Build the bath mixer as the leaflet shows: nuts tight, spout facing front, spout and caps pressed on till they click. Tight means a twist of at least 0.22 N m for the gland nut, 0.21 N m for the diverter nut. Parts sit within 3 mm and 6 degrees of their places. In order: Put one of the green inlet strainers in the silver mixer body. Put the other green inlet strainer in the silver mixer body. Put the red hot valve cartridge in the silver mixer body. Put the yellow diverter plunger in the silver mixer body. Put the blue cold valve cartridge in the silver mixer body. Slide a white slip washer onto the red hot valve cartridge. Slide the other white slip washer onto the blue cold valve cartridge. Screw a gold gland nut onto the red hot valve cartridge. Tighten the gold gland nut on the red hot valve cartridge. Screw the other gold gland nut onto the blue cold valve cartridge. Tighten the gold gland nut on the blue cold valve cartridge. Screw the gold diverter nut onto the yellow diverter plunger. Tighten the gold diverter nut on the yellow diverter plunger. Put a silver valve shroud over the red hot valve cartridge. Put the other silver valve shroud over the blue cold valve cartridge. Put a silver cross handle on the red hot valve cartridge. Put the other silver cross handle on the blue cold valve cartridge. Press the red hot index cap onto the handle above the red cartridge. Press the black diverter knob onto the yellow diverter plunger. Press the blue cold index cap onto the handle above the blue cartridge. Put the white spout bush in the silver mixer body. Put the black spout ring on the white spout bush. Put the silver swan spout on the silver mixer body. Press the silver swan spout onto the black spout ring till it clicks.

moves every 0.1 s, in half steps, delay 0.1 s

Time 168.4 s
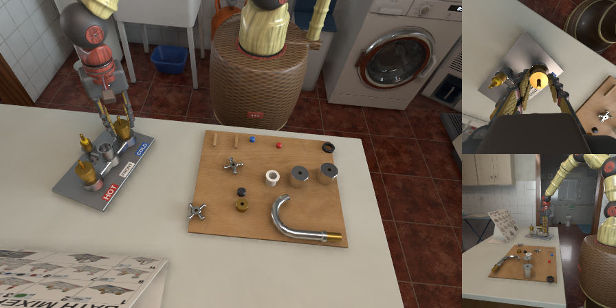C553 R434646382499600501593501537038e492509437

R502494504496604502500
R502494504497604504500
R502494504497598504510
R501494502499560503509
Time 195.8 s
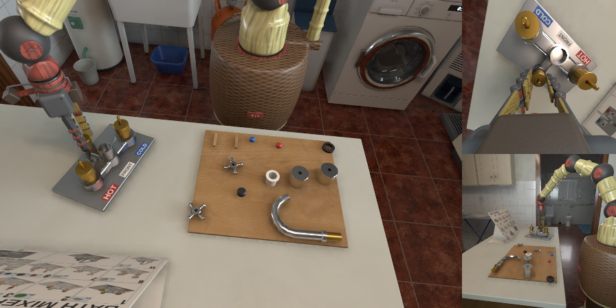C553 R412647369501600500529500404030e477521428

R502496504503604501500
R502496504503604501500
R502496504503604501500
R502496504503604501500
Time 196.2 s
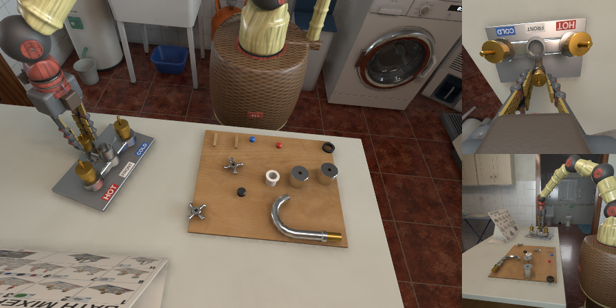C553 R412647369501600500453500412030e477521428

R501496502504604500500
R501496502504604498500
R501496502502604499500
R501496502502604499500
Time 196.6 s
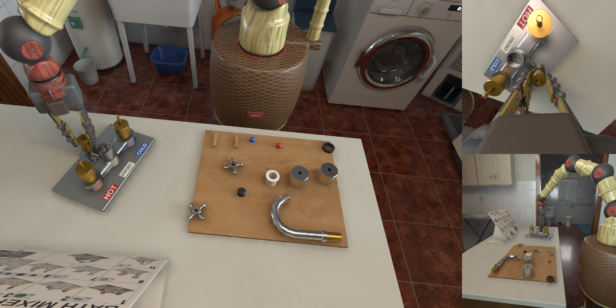C553 R412647369501600500404501471030e477521428

R501496502502604499500
R501496502503604501500
R501494502501604502500
R501494502501604502500
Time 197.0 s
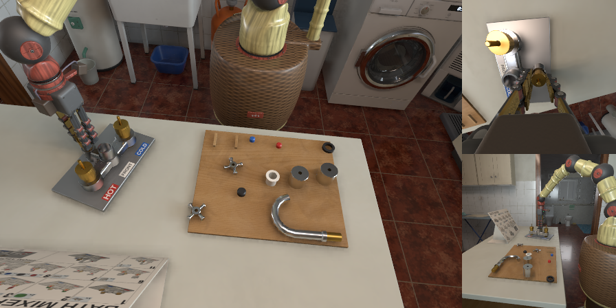C553 R412647369501600501411501547030e477521427

R501494502501604502500
R501494502501604502500
R501494502501604502500
R501494502503604501500
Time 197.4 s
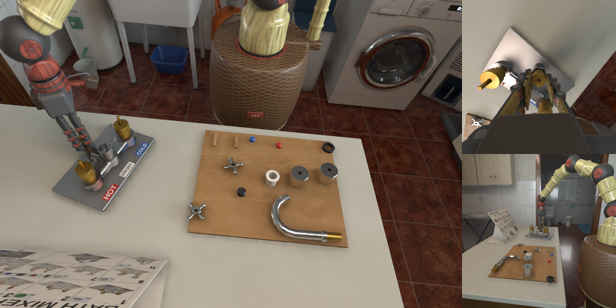C553 R412647369502600500470501595030e476521428

R501494502504604503500
R501494502504604503500
R501494502503604501500
R501494502503604501500
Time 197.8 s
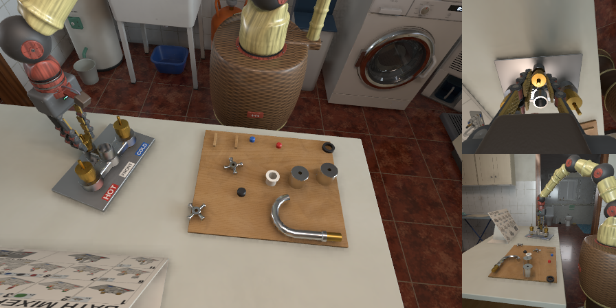C553 R412647369501600500546500589030e477521428

R499494503503604501500
R499494503503604501500
R499494503503604501500
R499494503503604501500
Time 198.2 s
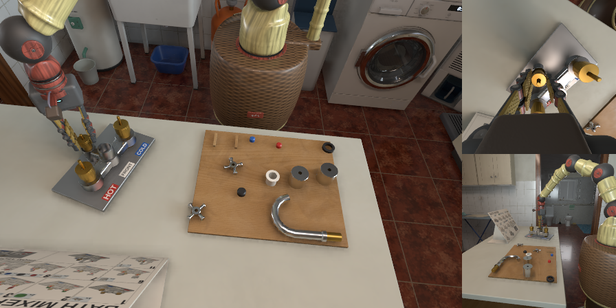C553 R412647369501600500595499530030e477521428

R499494503503604501500
R499494503503604501500
R499494503503596501510
R499494503500560500509
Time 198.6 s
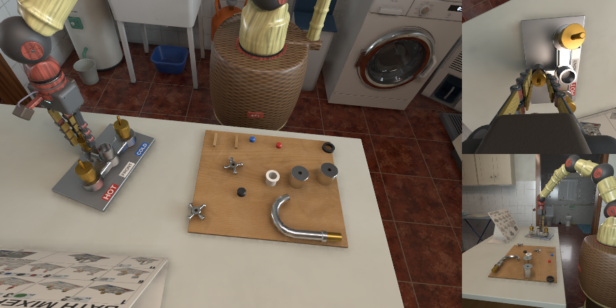C553 R412647369501600500589499455030e477521428

R500494504500522500500
hold
R501494502
hold
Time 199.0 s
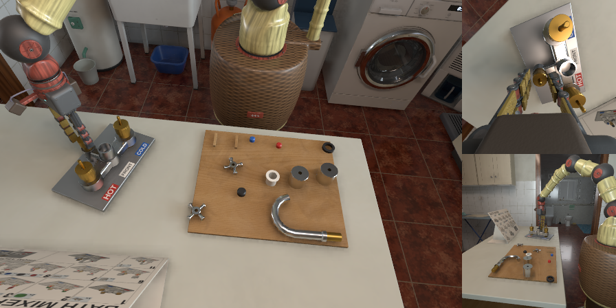C553 R411647369501600500579499439039e477521428

R504496500500492500500
R504496503500456500500
R504496503500416500500
R501496502498400501500
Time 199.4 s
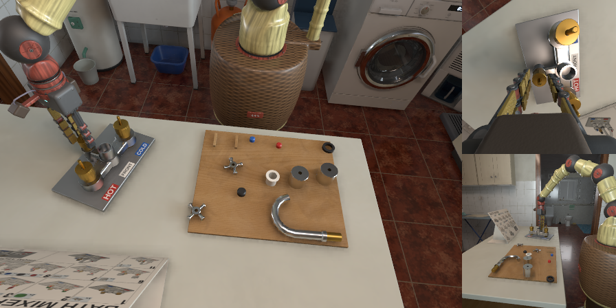C553 R412647369501600501591499459039e477521428

R501496502497396499500
R504496503499396498500
R504496503500396500500
R501496502498396501500
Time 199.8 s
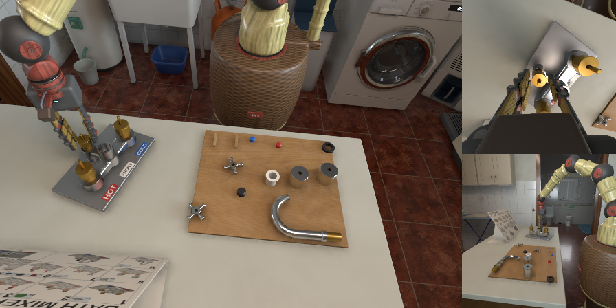C553 R412647369501600501594498535039e477521427

R501496502497396499500
R502496504499398498500
R501496502499398498500
R503496501497396499500
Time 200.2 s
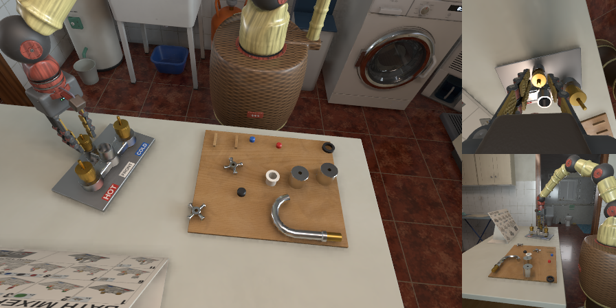C553 R412647369501600501542499591039e477521428

R503496501498396501500
R502496504498396501500
R502496504499396498500
R502498504499396498500
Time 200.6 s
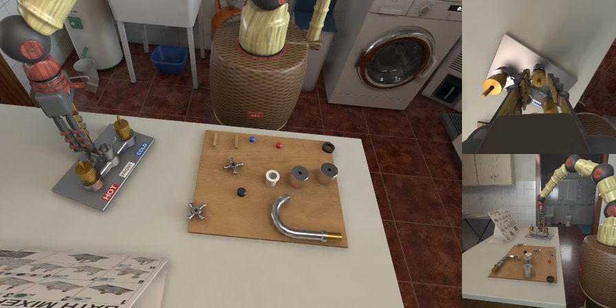C553 R412647369501600500475500597039e477521428

R503498501498396501500
R503496501498396501500
R503494501500396500500
R501496502500396500500
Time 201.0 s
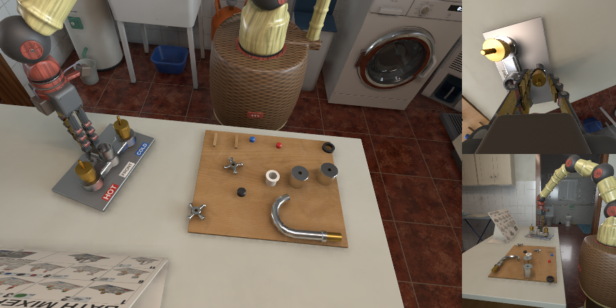C553 R412647369501600500414501551039e477521428

R501496502497396499500
R502496504497398499500
R502496504500398500500
R503496501500396500500
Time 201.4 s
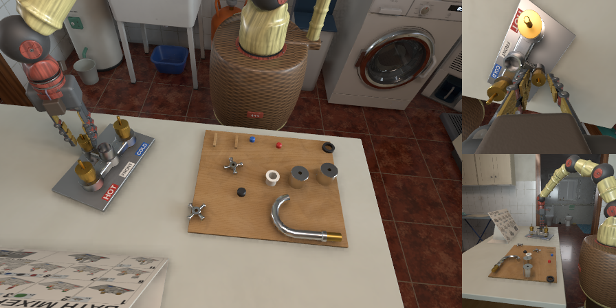C553 R412647369501600500406501467039e477521428

R503496501497396499500
R503496501497396499500
R502496504498396501500
R501496502500396500500
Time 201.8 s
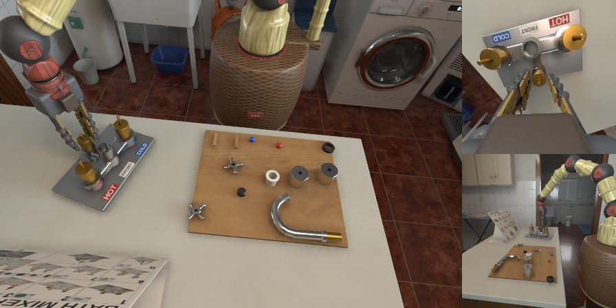C553 R412647369501600500457501410039e477521428

R503496501499396498500
R503496501497396499500
R502496504497404499500
R502496504500440500500
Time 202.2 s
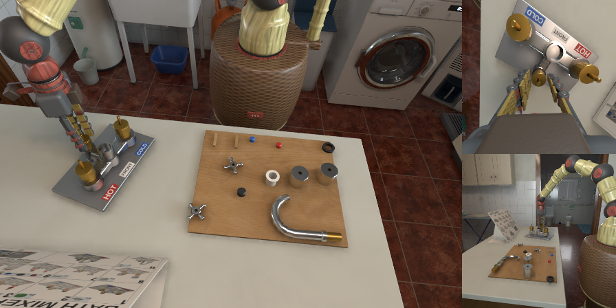C553 R412647369501600500532500405039e477521427

R501496502500478500500
R503496501
R503496501500502500485
hold
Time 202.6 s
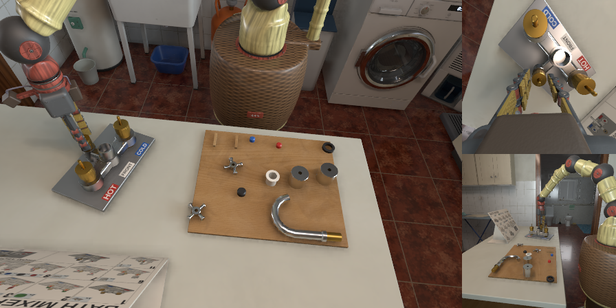C553 R412647369501600501549500413039e477521427

hold
R502496504
hold
hold
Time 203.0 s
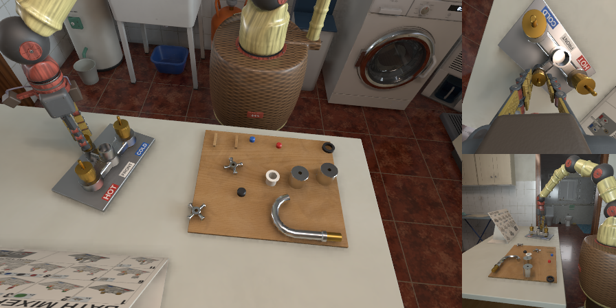C553 R412647369501600501548500412030e477521427

hold
R502496504498500501492
hold
R502496504500500500500
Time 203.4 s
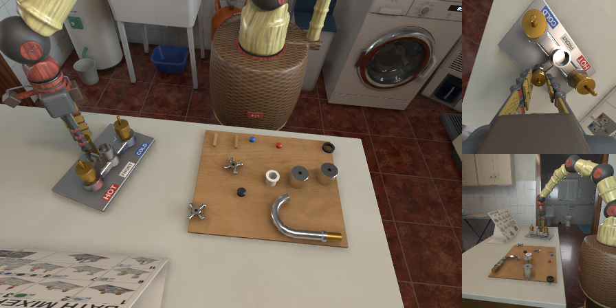C553 R412647369501600500548500413030e477521428

hold
hold
hold
hold
R502496504500544500500
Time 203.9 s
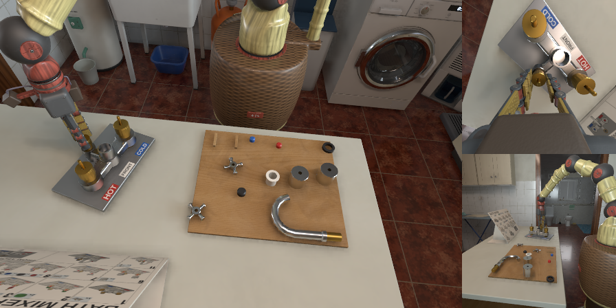C553 R412647369501600500548500413030e477521428

R502496504501586502500
R502496504503602501500
R502496504503604501500
R502494504503604501500
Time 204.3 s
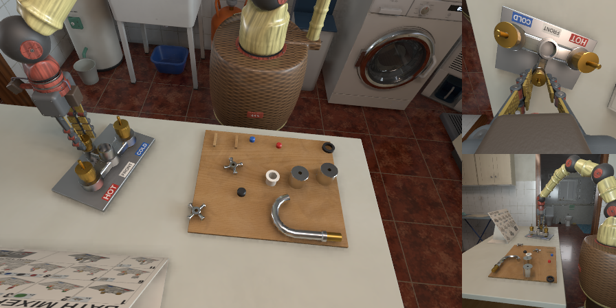C553 R412647369501600500490500401030e477521428

R502494504503604501500
R502494504503604501500
R501494502504602500500
R501494502504602498500
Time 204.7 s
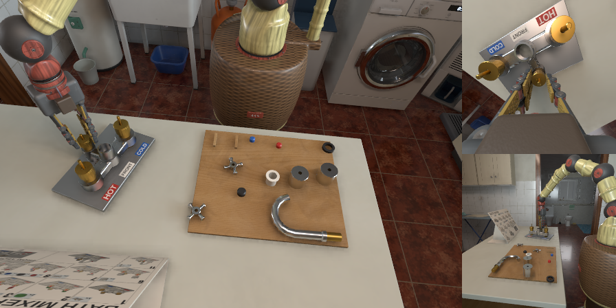C553 R412647369501600500423500437030e477521428

R501494502502604499500
R501494502502604499500
R503494501502604499500
R501494502502604499500
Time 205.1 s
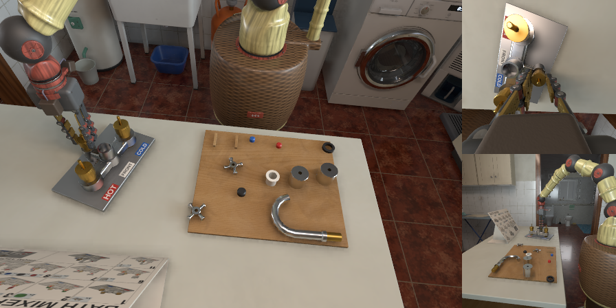C553 R412647369501600500400501509030e477521428

R501494502502604499500
R501494502502604499500
R501494502503604501500
R501494502503604501500
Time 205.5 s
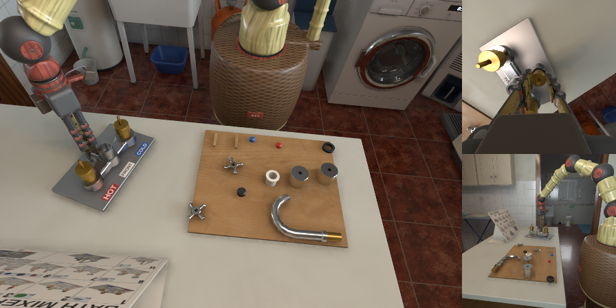C553 R412647369501600500436501576030e477521428

R500494500501604502500
R500494500501604502500
R500494500503604501500
R500494500503604501500
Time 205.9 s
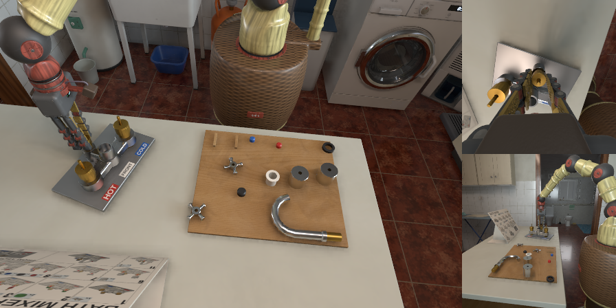C553 R412647369502600500508500600030e477521428

R499494503503604501500
R499494503503604501500
R499494503503604501500
R499494503503604501500
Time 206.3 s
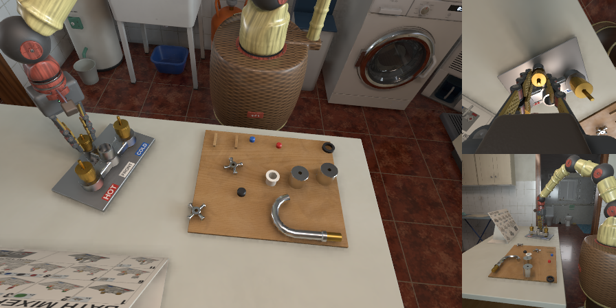C553 R412647369502600500576499565030e476521428

R499494503503604501500
R499494503503604501500
R499494503503604501500
R499494503503604501500
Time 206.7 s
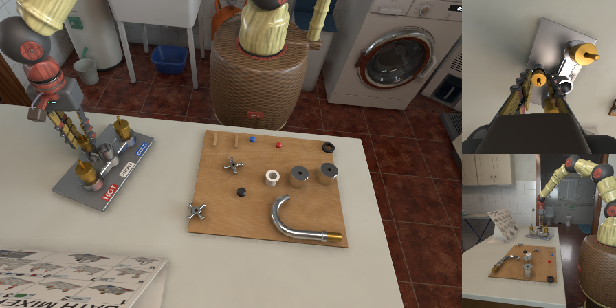C553 R412647369502600500600498502030e476521428

R500494504503596501510
R500494504501560502509
R500492504501522502500
hold
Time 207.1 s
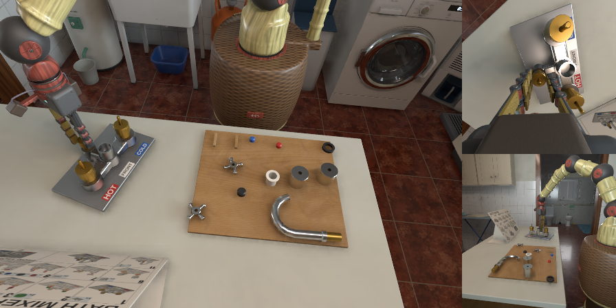C553 R412647369502600500580499441033e476521428

R503496501
hold
R503498501500492500500
R504496503500458500500
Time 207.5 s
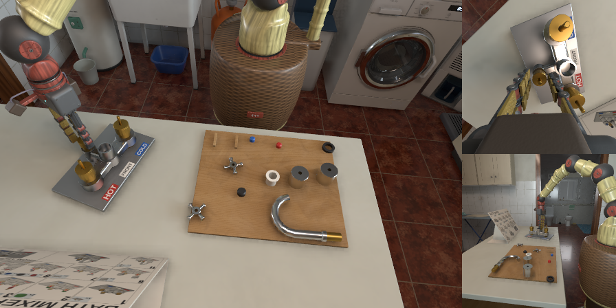C553 R411647369501600500581499441039e476521428

R502496504498424501500
R503496501498406501500
R504496503499402498500
R503496501499402498500
